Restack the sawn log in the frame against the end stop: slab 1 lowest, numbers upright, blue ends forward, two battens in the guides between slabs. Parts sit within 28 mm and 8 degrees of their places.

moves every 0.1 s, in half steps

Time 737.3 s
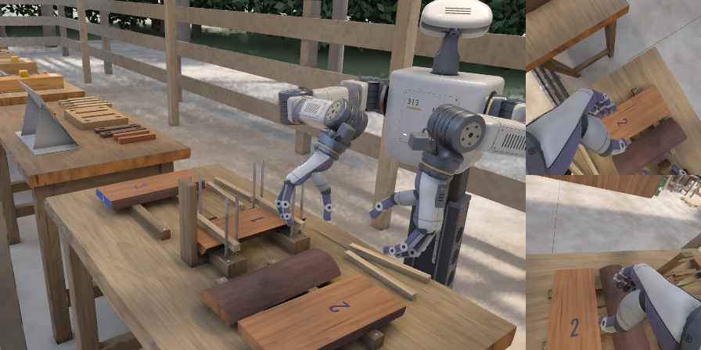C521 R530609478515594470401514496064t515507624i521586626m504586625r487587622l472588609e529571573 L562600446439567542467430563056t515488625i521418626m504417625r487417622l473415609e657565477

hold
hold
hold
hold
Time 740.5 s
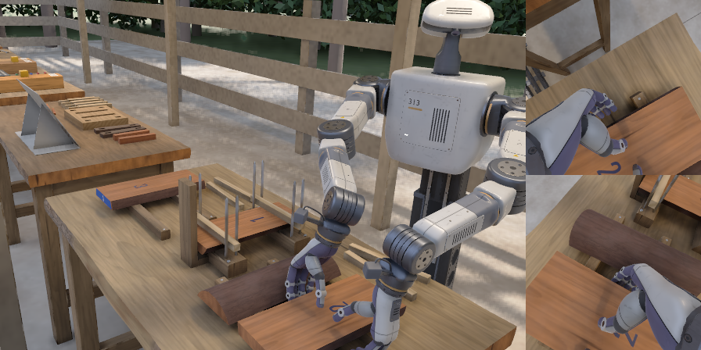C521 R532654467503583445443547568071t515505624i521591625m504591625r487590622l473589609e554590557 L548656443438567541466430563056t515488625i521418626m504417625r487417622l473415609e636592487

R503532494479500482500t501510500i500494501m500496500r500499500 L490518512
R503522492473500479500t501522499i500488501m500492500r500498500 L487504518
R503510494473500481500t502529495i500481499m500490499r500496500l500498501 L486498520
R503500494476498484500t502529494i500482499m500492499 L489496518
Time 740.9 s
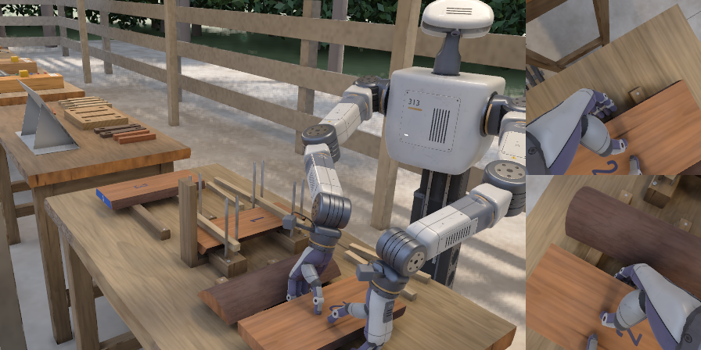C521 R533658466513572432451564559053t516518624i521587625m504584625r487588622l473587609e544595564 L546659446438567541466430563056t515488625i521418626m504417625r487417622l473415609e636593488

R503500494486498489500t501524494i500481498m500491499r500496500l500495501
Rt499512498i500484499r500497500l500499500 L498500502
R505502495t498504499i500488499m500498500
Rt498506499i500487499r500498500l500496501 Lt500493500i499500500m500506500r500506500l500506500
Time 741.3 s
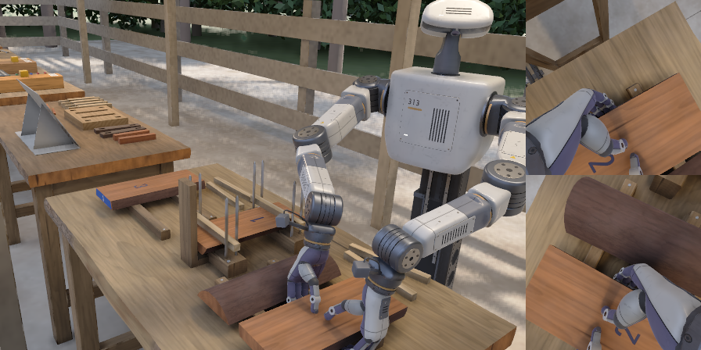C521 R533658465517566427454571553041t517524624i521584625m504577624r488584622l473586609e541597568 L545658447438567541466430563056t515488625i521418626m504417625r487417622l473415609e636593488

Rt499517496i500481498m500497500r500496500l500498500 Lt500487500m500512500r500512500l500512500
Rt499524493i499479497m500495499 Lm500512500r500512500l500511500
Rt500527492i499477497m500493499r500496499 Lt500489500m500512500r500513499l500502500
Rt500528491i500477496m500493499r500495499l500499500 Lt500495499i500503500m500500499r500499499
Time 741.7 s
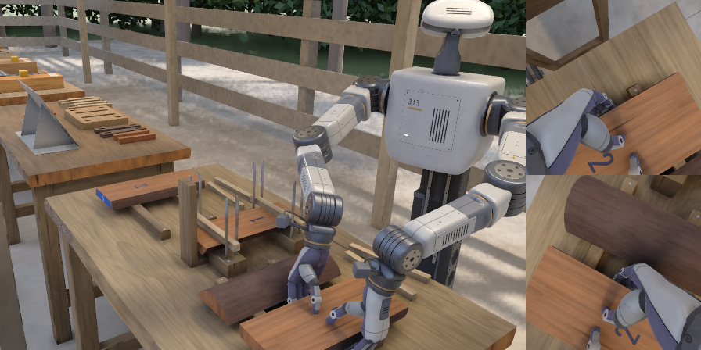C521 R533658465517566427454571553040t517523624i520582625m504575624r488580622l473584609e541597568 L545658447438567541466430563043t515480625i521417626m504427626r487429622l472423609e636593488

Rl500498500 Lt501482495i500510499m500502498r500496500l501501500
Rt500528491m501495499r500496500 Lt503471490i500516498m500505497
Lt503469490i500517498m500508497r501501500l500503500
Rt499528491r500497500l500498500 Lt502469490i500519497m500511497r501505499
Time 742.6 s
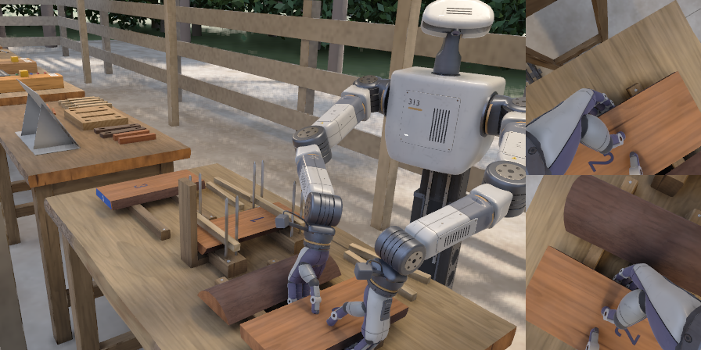C521 R533658465518565426455572552039t517523624i521581625m504574625r488573621l473582609e540598568 L545658447437565542467429562038t516477624i521420625m504427626r488428622l473422609e636593488

R502486502 L497486504
R501462506 L497462506
R494434521 L490434523
R485416550 L481416552
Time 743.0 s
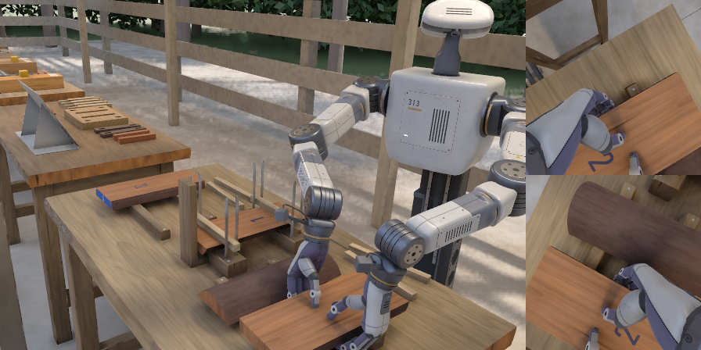C521 R532653466518565426455572553039t517524624i521581625m504574625r487572621l473581609e537595570 L545653448437565543467428561038t516476624i521420625m504427626r488428621l473422609e639590486

R477412577 L472412579
R471416588 L468416592494498497500
R470422590t498527490r500496499l500498500 L468420594
R470422590 L468422594
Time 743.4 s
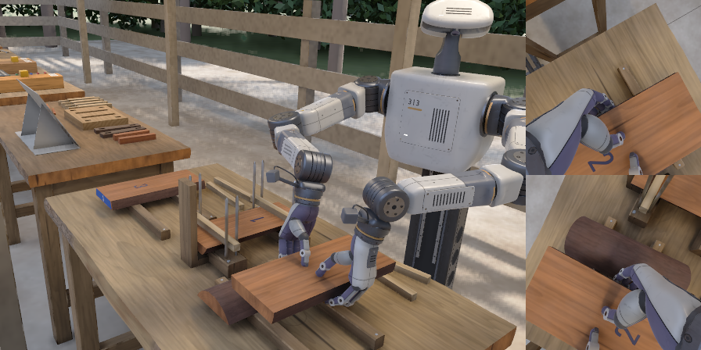C521 R527637482517565426455572552039t516524624i521581625m504574625r487572621l473581609e521590586 L539637465437565542467429561038t516476624i521419625m504427626r487428621l473422609e642583483

R472422591 L468420592
R472420591506498503500 L468418594
R472422593t498527491i500477496m500494498l500497501 L467422596496498497500
R470426594 L467424598
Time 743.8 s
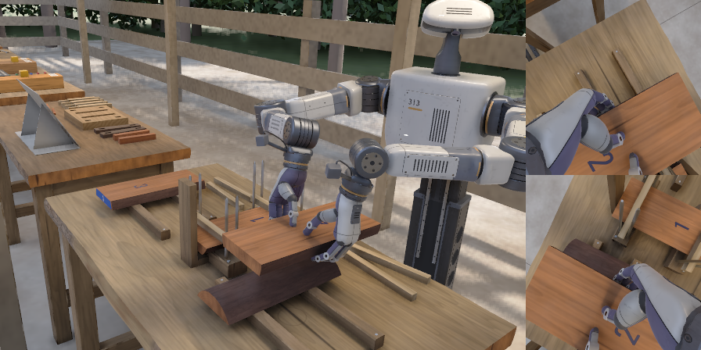C521 R520623500518565426454572552038t516525623i521581625m504574625r487572621l473581609e512584602 L533623483437565542467428561038t515476624i521420625m504427626r487428621l473422609e638576484

R469434596505498505500 L467432600
R469444600t497526491r501496499l501499500 L464442603
R466456606506498503500 L463456609t500470490m500511496l501505500
R463470609 L462468615494498497500
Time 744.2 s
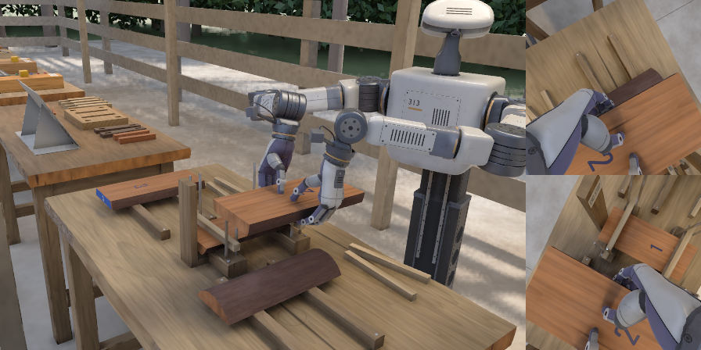C521 R513612520518565426454572552038t516524623i521581625m504574624r488572621l473581609e506580622 L526612503436565542467428561038t515476624i521420625m504427626r487428622l473421609e630570488

R463480611 L462478615
R465486610505496505500 L462484615
R469488596 L467488600
R479492574 L474490579496498497500
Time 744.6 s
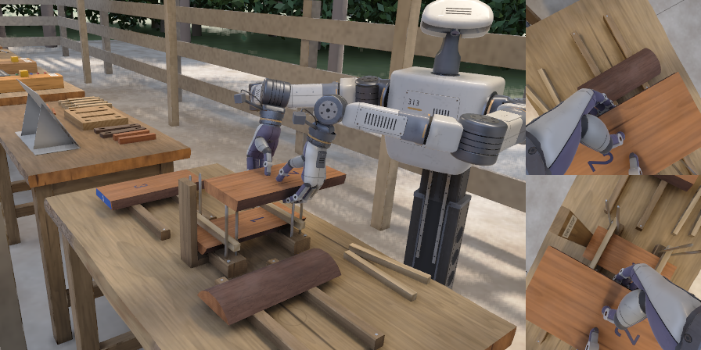C521 R506609542519565426453572551038t516524623i521581625m504574624r488572621l473582609e506578644 L519610524436565541466428561038t515476624i521420625m504427626r487428622l472422609e619568497

R488494545 L484492548
R497496518 L494494521
L499496506
hold
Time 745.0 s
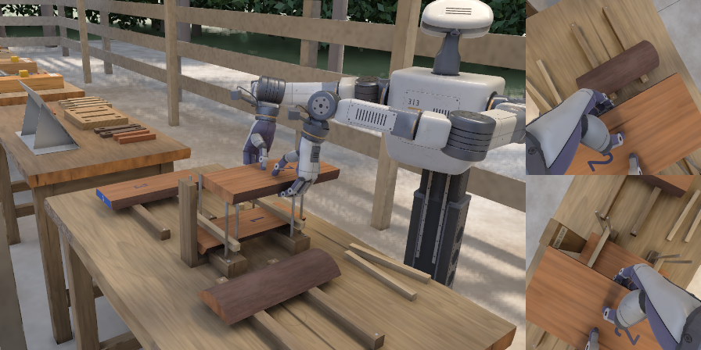C521 R504609548519565426453572551038t516524623i521581625m504574624r488572621l473581609e508578650 L517609530436565541466428560038t515476624i521420625m504427626r487428622l472422609e616567500

Rt496526492m501494498
B500499500
B498491500
B494476501
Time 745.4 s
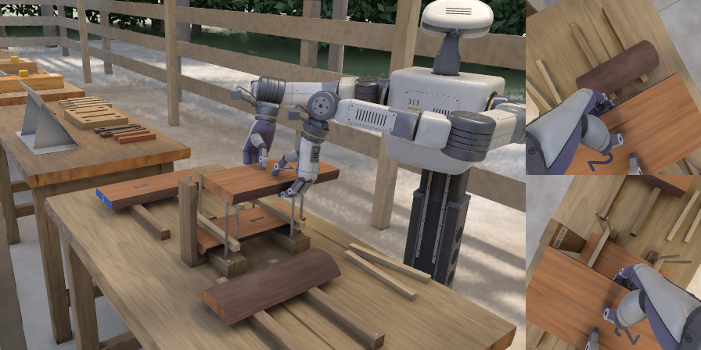C521 R503609548519565426453572551038t516524624i521581625m504574625r488572621l473581609e507578651 L516609531436565541466428560038t515476624i521419625m504427626r487428622l472422609e615567501

B490461502
B488452502
L491494517 B489452501
B490460501
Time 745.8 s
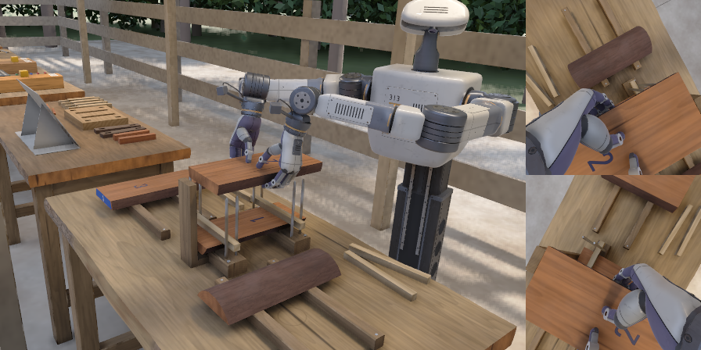C521 R492609564519565426453572551038t516524624i521581625m504574625r488572621l473581609e495578666 L505609547436565541466428560038t515476624i521419625m504427626r487428622l472422609e605568516

B493476501
hold
hold
hold
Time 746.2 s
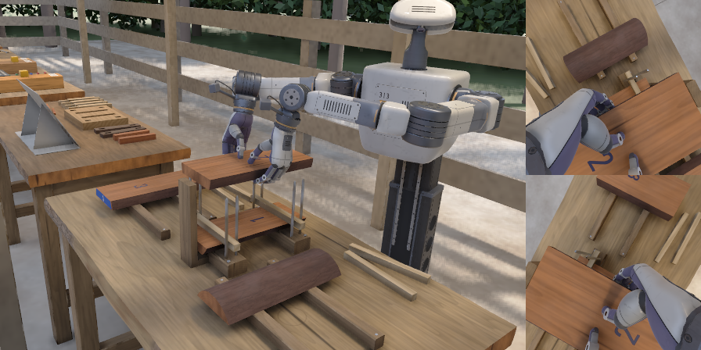C521 R489609569520565426453572551038t516524624i521581625m504574625r488572621l473581609e492578671 L502609551435565540465428560038t515476624i521420625m504427626r487428622l472422609e601567521

Rt495526492
hold
hold
hold
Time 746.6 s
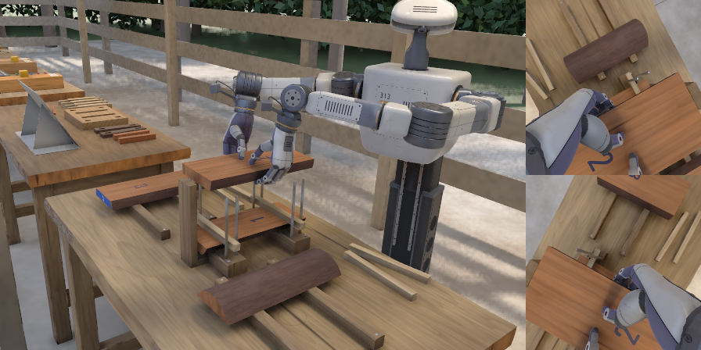C521 R488609569519565426453572551038t516524624i521581625m504574625r488572621l473581609e492578671 L501609551436565540465428560038t515476624i521419625m504427626r487428622l472422609e602568521

hold
hold
R504496499
Lt500471490m501512495l500505500
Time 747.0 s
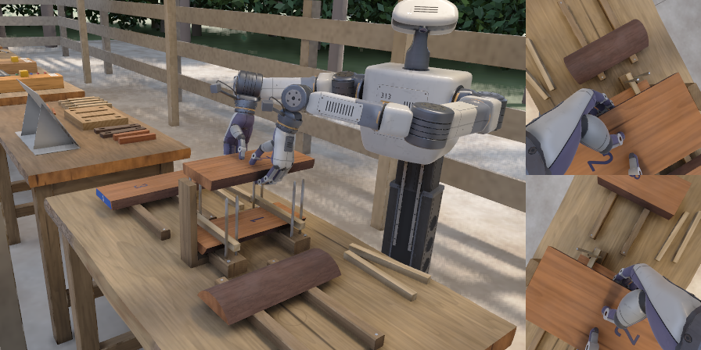C521 R489609568519565426453572551038t516524624i521581625m504574625r488572621l473581609e492578671 L502609550435565541466428560038t515476624i521419625m504427626r487428622l472421609e602568521

R502502498506498503500 L497500504495500495500
R498520489 L493516493
R494544485504500501500 L490538488493500493500
R494570487 L490566490
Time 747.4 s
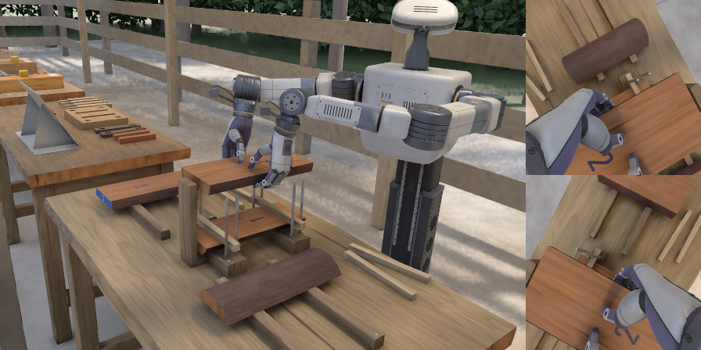C521 R488613567520564426454573551038t516524624i521581625m504574625r488572621l473581609e492579670 L501613549436565540465428560038t515476624i521420625m504427625r487428622l472422609e601569521

R497590493t494526491 L494586497
R502602498 L498602502
R504598499 L500596502
R504580499 L502578502
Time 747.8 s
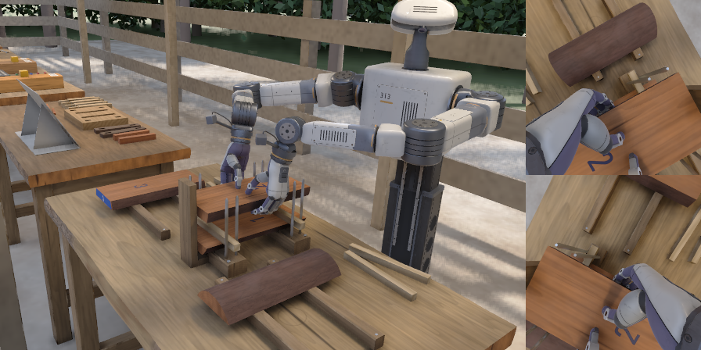C521 R487633566520564426455573550038t516524624i521581625m504574625r488572621l473582609e493585671 L500633549437566540464429561038t515476624i520420625m504427625r487428622l472422609e600579522

R502558498 L500558500
R500540498 L498538498
R498526500 L498524498
R500512500 L498510498
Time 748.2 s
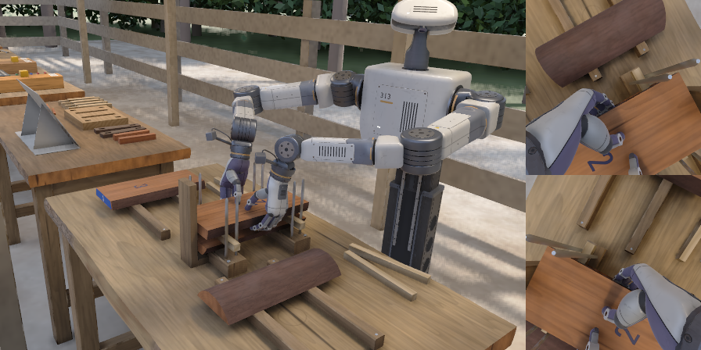C521 R487643566520564426455574550038t516524624i521580625m504574625r488572621l473582609e493589671 L500643548437566540465429561038t515477624i521420625m504427625r487428622l472422609e600584523

R500502502 L500500500t499471490l502506500
hold
hold
R499496504t496522494i500482498 L503494496t499475492i500515498m501510496r500503500l501504500
R496496510t497509498i500492499m500498499r500499500l500499500 L505494493t499489498i500506500m500504499r500501500l500502500
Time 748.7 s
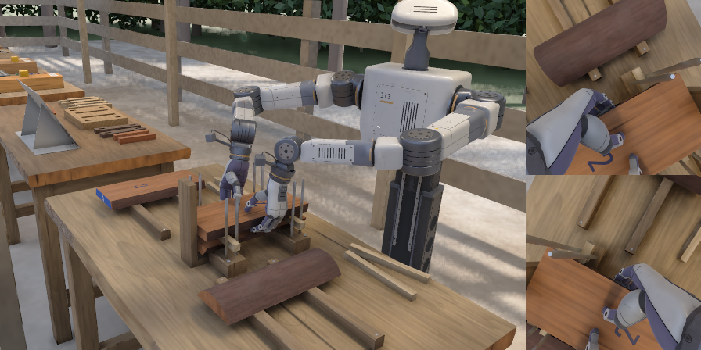C521 R486643566520564426455574550038t516524624i521580625m504573624r488571621l473581609e493589670 L499643548436566540465429561038t515477624i520420625m504427625r487428622l472422609e600585523

R491496515t500499500i500501500m500501500r500501500l500501500 L510494488t500501500i500499500m500499500r500499500l500499500
R486492522t500498500i500503500m500503500r500503500l500502500 L517492481t500502500i500497500m500497500r500497500l500497500
R483478526t501496500i500505500m500505500r500505500l500506500 L525484470t500505500i500495500m500495500r500495500l501496500
R486460522t500490500i500507500m500506500r500508500l500504500 L533474461496502497500t501496500i500502500m500503499r501501499l500505500
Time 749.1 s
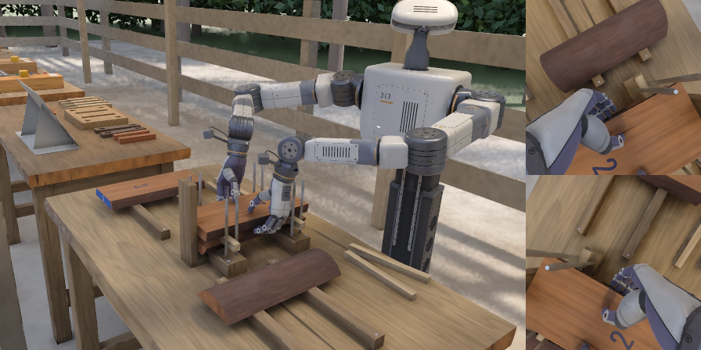C521 R484641570520565427453572551046t516520624i521584625m504579625r487577622l473585609e494587673 L503641543437567539464430562045t515480624i520416625m504423626r487424622l473419609e602583521

R489430514502498502500t500491500i500502500m500505500r500507500l500499500 L544470457494508497500t502482496i500511499m500508498r501503499
R499414508504496503500t499504500i500493500m500495500r500497500l500494500 L552474454490516498500t503469491i500518498m500511497r500504499
R519414497503490507500i500488500m500489500r500488500l500488500 L567490451482528497500t500500501i501503500m500504500r500504500l500505500
R545430487504482511500t500511500i500488500m500488500r500488500l500489500e493478483 L580504449474540496500i501503501m500502502r500504501
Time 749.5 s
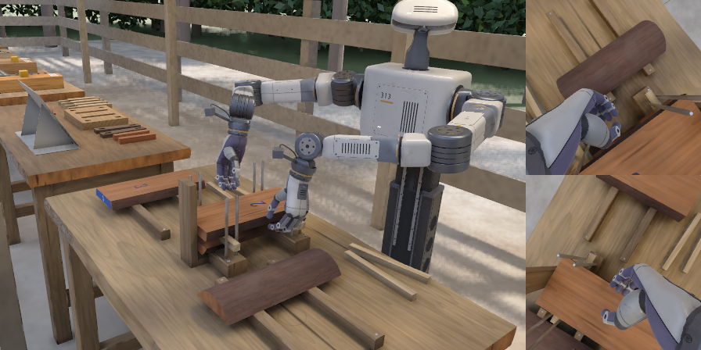C521 R485625571521567429448569550039t515521624i521577625m504573625r487573622l473577609e493583674 L515638534444572541472437573018t516463621i521428625m504432624r488429621l472427609e612579512

R571442476506474515500t500503500i500489500m500496500r500495500l500496500e490480464 L590514450470548495500t498516505i500501501m500500502
R589446468507466519500t500502500i500495500m500496500r500498500l500496500 L594514449468550497500r500502500
R602450462508462522500t500502500i500495500 L598514448468552497500i500503500
R604456461508462524500t500506499i500497499 L598514450468550495500
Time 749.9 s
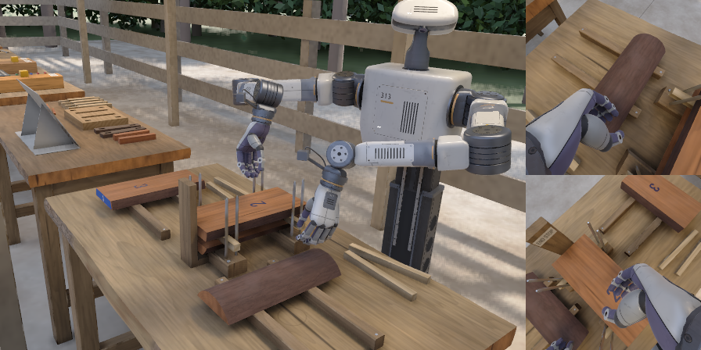C521 R504614565527574438429558539029t515525624i521569625m504568625r487569622l473571609e491580665 L535641523461582541501456590027t515474624i521432625m504432626r488432621l472429609e629576502

R604460461508462524500t500502500i500498500r500499500 L596512449468550495500
R606464461508462524500t501508498i500495499m500498499 L594512451468550497500
R608470462508462522500t500498500i500501500m500501500 L594512451468550497500
R610476460508462522500t500498501m500500501 L593512453468550495500
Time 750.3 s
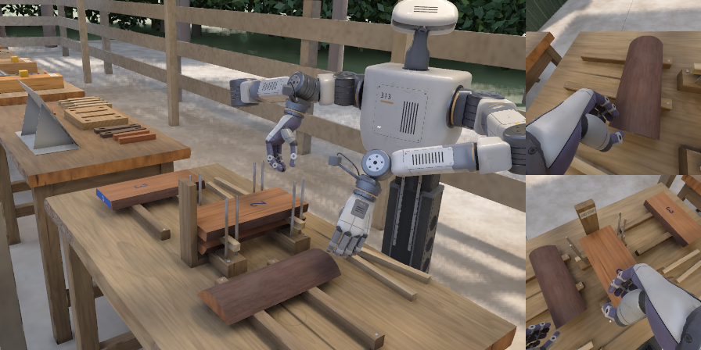C521 R525608557529582450412543521023t516529623i521566625m504567625r487568622l473571609e490577646 L555644513476592532532477592027t515474624i521432625m504432626r488432621l472429609e649573497

R612486460508460522500i500502501m500501501e517462389 L593514453468552495500
R613498458506460523500e529434389 L593514453468552497500
R610518462508460524500e534436394 L593516453468550497500
R606534463508460524500e545464392 L593518455468550497500
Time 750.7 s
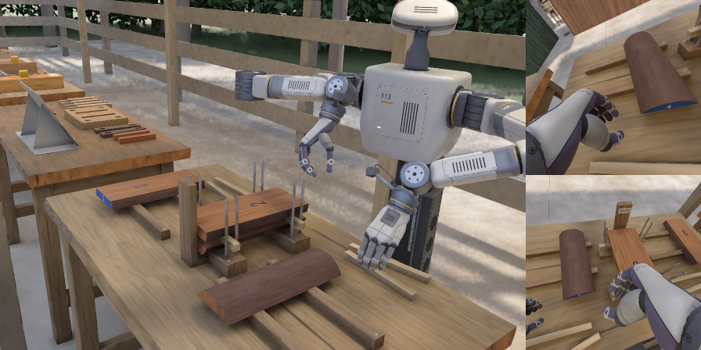C521 R548609550526589463404527496027t515526625i521568626m504568625r487568622l473571609e495566623 L574647503488598517563495577027t515474624i521432625m504432626r488432621l472429609e670571496

R599550464508460524500 L588520458470546495500
R593564467508460524500 L577522462474542496500
R589574468508458524500 L558522471480532497500
R584578470508460524500 L538522482486522498500
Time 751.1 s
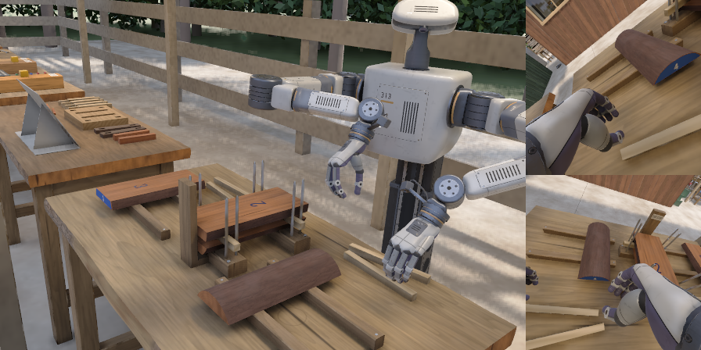C521 R567623543519595475405511470027t515526625i521567626m504568625r487568622l473571609e506567602 L588651495492600503581505558027t515474624i521432625m504432626r488432621l472429609e687571500

R580582471508460524500 L517514493
R578586473508460524500 L505506497498504500500
R575588474507462521500
R571590476507464521500e574552444
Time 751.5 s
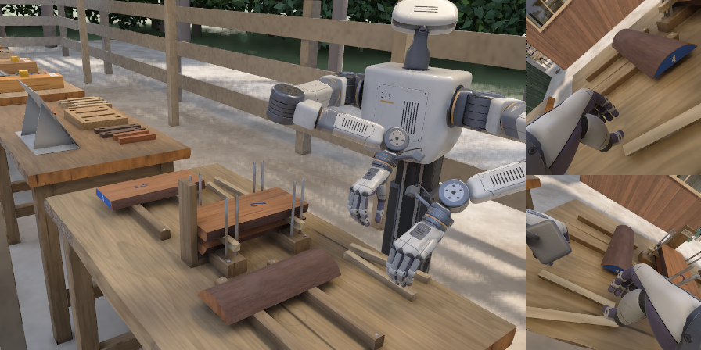C521 R582640538509598485416499445027t515526625i521567626m504568625r487568622l473571609e521572587 L590653495493600501583505555027t515474624i521432625m504432626r488432621l472429609e689571501

R567588477507464521500e563586462
R560584480507468519500e557602477
R547566486504476515500e542588491
R532546491502482511500e529564499
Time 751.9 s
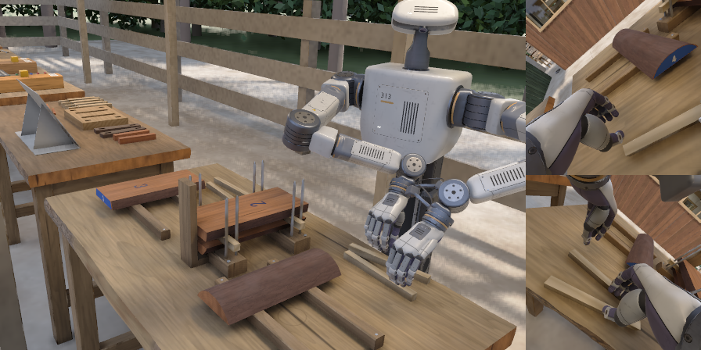C521 R593656535499599490430492429027t515526625i521567626m504568625r487568622l473571609e533590581 L590653495493600501583505555027t515474624i521432625m504432626r488432621l472429609e689571501

R517524495e514536502
hold
R500500500
hold
hold
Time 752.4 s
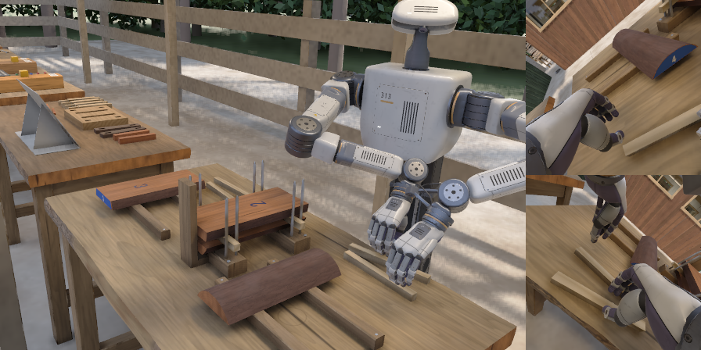C521 R594658534498599490432491427027t515526625i521567626m504568625r487568622l473571609e535594581 L590653495493600501583505555027t515474624i521432625m504432626r488432621l472429609e689571501

hold
R500514500e499522508
R498528500e499544516
R498534500e501554520
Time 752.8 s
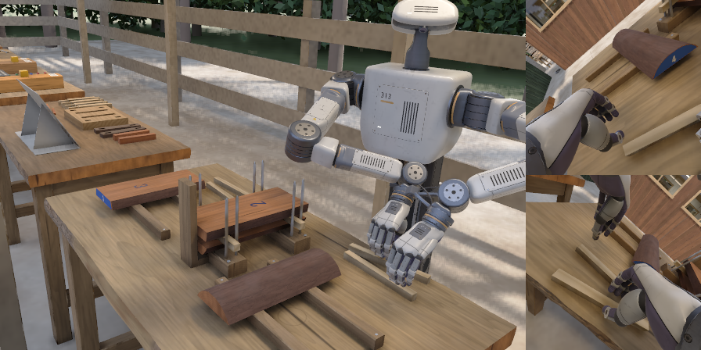C521 R594661534498599490432491427027t515526625i521567626m504568625r487568622l473571609e535598583 L590653495493600501583505555027t515474624i521432625m504432626r488432621l472429609e689571501

R498532500e503552521
R500530500500500500500e505546519
R500526500e506536515
R500516500e503518509
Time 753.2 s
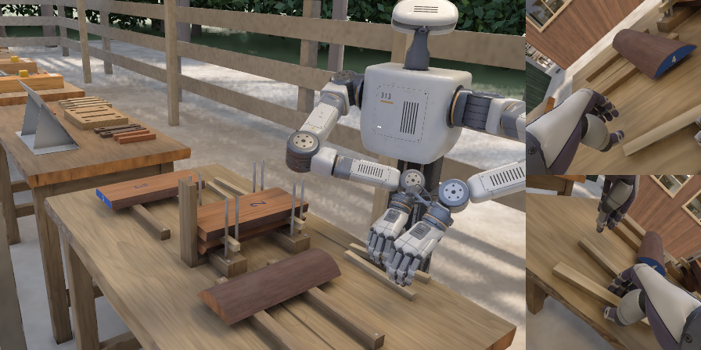C521 R594667534498599490432491427027t515526625i521567626m504568625r487568622l473571609e535607586 L590653495493600501583505555027t515474624i521432625m504432626r488432621l472429609e689571501

Re502506502
hold
Rt500506500i500494500m500495500r500495500l500495500
hold
Ri500494500m500495500r500495500l500495500
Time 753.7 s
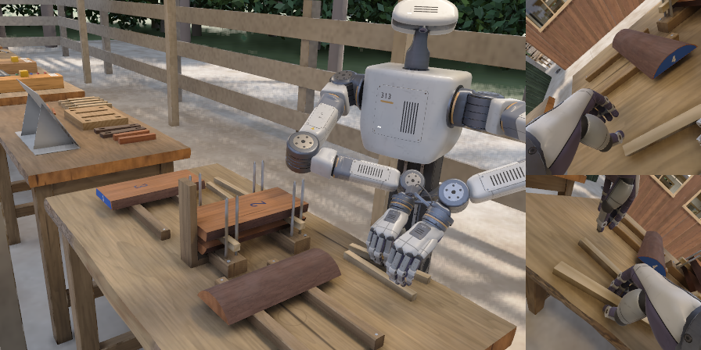C521 R594667534498599490432492427020t515529625i521564626m504564626r487565622l472567609e535608587 L590653495493600501583505555027t515474624i521432625m504432626r488432621l472429609e689571501

Rt500502499i500498499m500499499r500495500l500495500
Rt501508497i500495498m500498499r500494500l500493500
Rt501515495i500493497m500497498
Rt502519494i500491497m500496498r500497499
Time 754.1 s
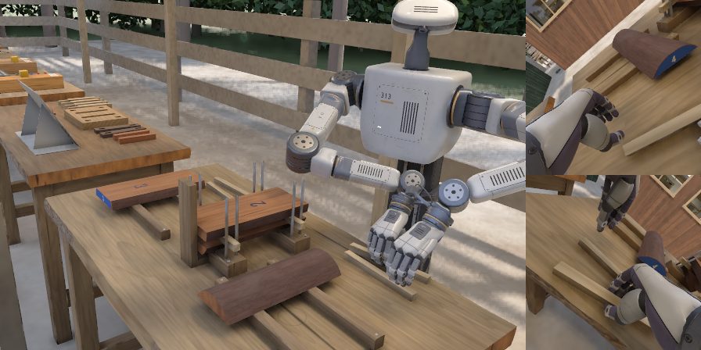C521 R594667534498599490432491427016t515530624i521561625m504562625r487561622l472560609e535608587 L590653495493600501583505555027t515474624i521432625m504432626r488432621l472429609e689571501

Rm500497499r500497499
Rt501517495
hold
Rr501497499
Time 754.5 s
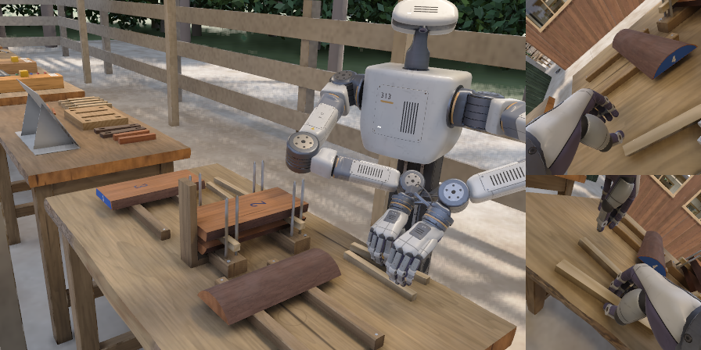C521 R594667534498599490432491427015t516531624i521562625m504562624r487560622l472559609e535608587 L590653495493600501583505555027t515474624i521432625m504432626r488432621l472429609e689571501

Rt500516495
R492490499e495506507
R480470501e483510517
R465442502500502500500e466478510
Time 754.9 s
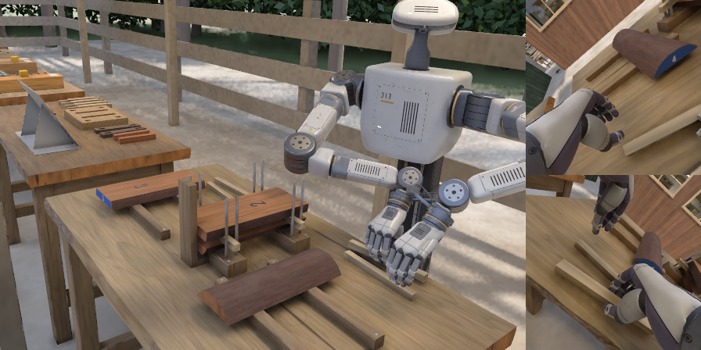C521 R592663534498600490432492428015t516531624i521562625m504562624r488560622l472559609e534609588 L590653495493600501583505555027t515474624i521432625m504432626r488432621l472429609e689571501

R453418504e453420492
R445402503500502500500e446376485
R443398502500502500500e446362493
R442398504500504500500e450372508
